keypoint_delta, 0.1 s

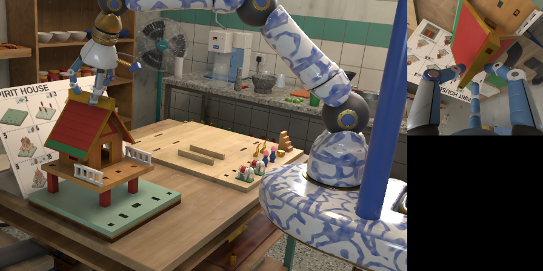R -266 264 1096, -27 94 22, -58 2 -81, 41, tips 0 -28 147, 24 14 146, -25 15 146. Base. Camera 555, 2 30 95, 100 -8 0

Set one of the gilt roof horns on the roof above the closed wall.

R511477499498501490506499508t500505500i496498501m505496500 B500500500
